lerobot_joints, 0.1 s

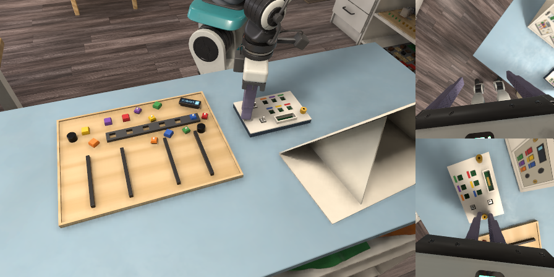R joints 115 15 129 121 88 40 -144, 222 -502 38, 0 0 -100, 30 -95 0, 21. L joints 99 12 -87 88 99 -95 77, 441 0 234, 0 0 -100, 0 -100 0, 128. Torso joints 390. Base. Camera 342 -1037 552, -25 60 -76, 91 41 3
{"right_j1.pos": 115.1, "right_j2.pos": 15.3, "right_j3.pos": 128.6, "right_j4.pos": 121.1, "right_j5.pos": 88.5, "right_j6.pos": 39.7, "right_j7.pos": -144.1, "right_grip.pos": 16, "left_j1.pos": 98.9, "left_j2.pos": 12.0, "left_j3.pos": -86.9, "left_j4.pos": 88.2, "left_j5.pos": 98.6, "left_j6.pos": -95.2, "left_j7.pos": 76.9, "left_grip.pos": 100, "t1.pos": 389.5, "forward.pos": 0.0, "left.pos": 0.0, "turn_left.pos": 0.0}

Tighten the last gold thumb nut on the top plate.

{"right_j1.pos": 115.1, "right_j2.pos": 15.4, "right_j3.pos": 128.6, "right_j4.pos": 121.3, "right_j5.pos": 88.8, "right_j6.pos": 39.6, "right_j7.pos": -144.7, "right_grip.pos": 0, "left_j1.pos": 98.9, "left_j2.pos": 12.0, "left_j3.pos": -86.9, "left_j4.pos": 88.2, "left_j5.pos": 98.6, "left_j6.pos": -95.2, "left_j7.pos": 76.9, "left_grip.pos": 100, "t1.pos": 389.5, "forward.pos": -0.3, "left.pos": 0.1, "turn_left.pos": 0.0}
